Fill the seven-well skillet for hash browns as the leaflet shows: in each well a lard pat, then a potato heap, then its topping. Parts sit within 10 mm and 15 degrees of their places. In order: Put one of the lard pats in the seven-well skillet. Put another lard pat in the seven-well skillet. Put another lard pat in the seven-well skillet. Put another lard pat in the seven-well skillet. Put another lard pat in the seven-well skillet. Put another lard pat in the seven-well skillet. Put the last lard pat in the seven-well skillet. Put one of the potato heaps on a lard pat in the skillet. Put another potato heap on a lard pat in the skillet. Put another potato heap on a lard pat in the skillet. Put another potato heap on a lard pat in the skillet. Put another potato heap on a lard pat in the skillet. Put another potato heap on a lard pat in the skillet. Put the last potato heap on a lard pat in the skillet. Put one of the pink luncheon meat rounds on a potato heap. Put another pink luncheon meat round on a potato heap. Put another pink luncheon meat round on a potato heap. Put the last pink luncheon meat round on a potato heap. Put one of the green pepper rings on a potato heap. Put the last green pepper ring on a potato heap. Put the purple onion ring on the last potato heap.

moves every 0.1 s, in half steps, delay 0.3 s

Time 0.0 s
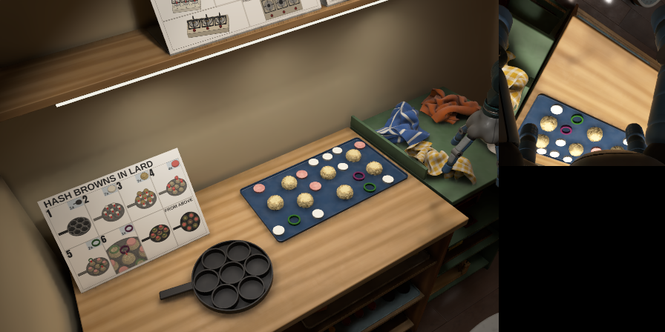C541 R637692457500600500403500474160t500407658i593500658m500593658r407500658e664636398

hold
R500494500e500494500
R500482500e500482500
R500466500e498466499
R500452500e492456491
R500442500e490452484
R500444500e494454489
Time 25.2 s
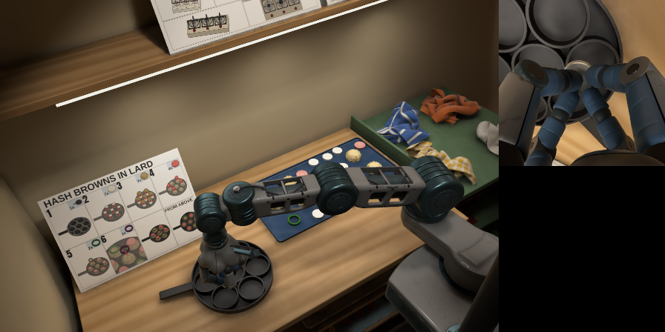C541 R459731398500600500412500453007t500488655i518500658m500514655r483500657e529666412

R499544498
R500530500
R500516500i493500496
Rt500498500i495500497m500499499r505500497
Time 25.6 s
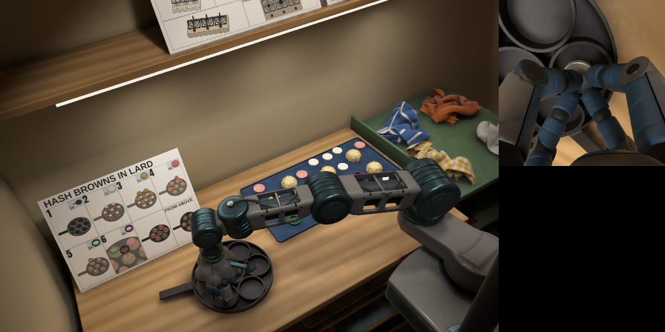C541 R456741395500600500412500453007t500488655i518500658m500514655r483500657e526672410

Rt500494501i499500499m500504501r500500499
Rt500492502i502500500m500508502r497500500
Rt500493502r496500501
Ri503500501m500505502
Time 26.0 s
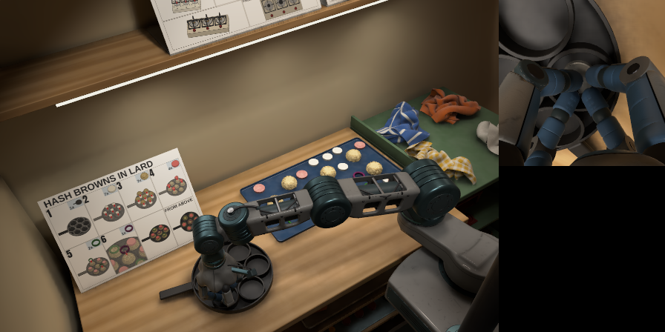C541 R456746395500600500412500453006t500488655i519500657m500513655r483500657e526674410

Rm500502501r498500500
Ri501500500
hold
hold
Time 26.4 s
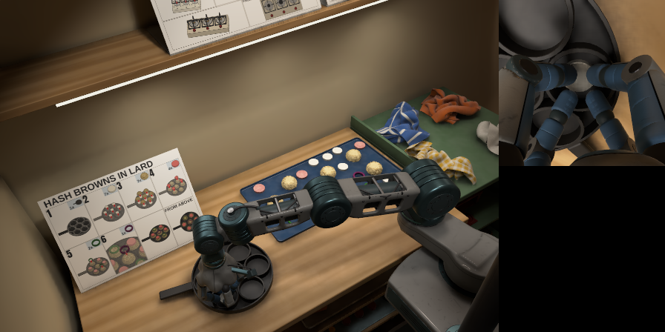C541 R456745395500600500412500453022t500479658i521500658m500521657r479500658e526674410

R502488499
R503474500t500498500i502500500m500502500r498500500
R505454504
R511438512500504500500t500499500i501500500
R529432531500508500500
R549436551499514498500e548466539
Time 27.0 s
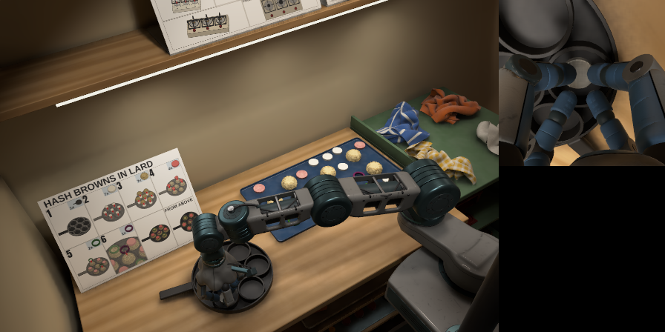C541 R456743395500600500412500453023t500478658i521500657m500521657r479500657e527673410

R564452565499518498500e561472550
R570470573500520497500e571474550
R574482575502522499500e574474545
R577494575500524500500
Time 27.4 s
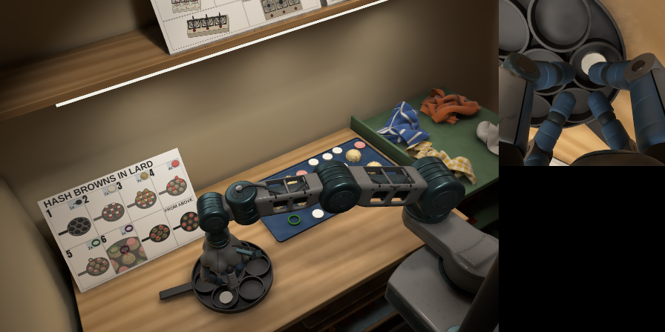C541 R462729401499600500409499458026t500477658i523500657m500522657r477500657e533665415

R577502575499526498500
R575500577499526498500
R573498578499524498500
R575498577500524497500e567482528
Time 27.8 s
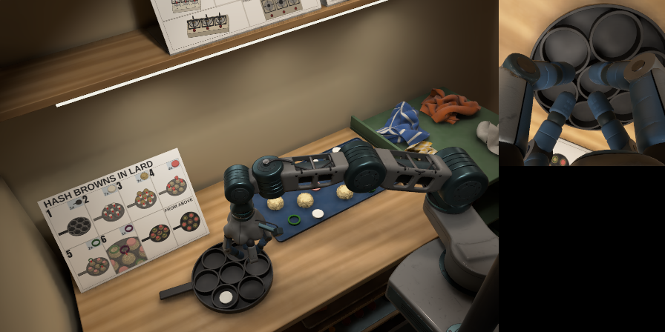C541 R477725417499600500404499474026t500477658i523500657m500522657r477500657e550660424

R573498578500524497500e568484525
R574500575499524498500e568486525
R575500577500524500500e562482522
R573500578500524500500e560480521
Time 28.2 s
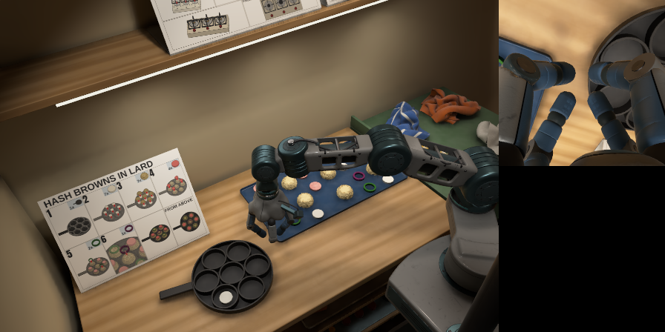C541 R493725433500600500400500492026t500477658i523500657m500522657r477500657e566655431

R572500576499524498500e558482522
R569500576499524498500e552486521
R562506566502522499500e544494513
R551512554502518499500
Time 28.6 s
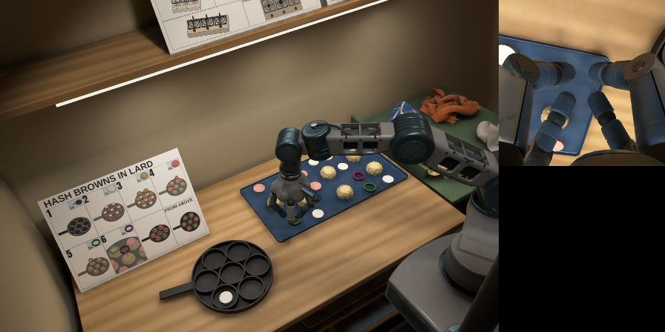C541 R509725450499600500401499510026t500477658i523500657m500522657r477500657e580651436

R536514536499512498500
R520512525500506500500
R510508510
hold
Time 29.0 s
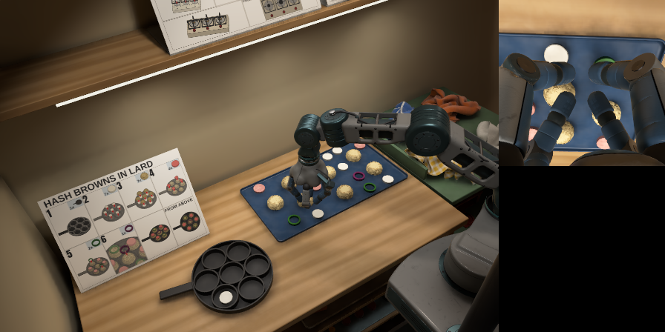C541 R523727464500600500403500526026t500477658i523500657m500522657r477500657e590649440

R500500500
hold
R501504502
R510518503500502500500
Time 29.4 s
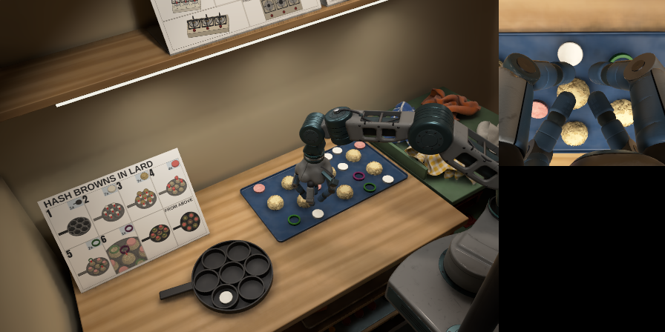C541 R526728467500600500404500529026t500477658i523500657m500522657r477500657e592649441

R519536506
R522552506
R516562505
R507560503e496530501
R501548502
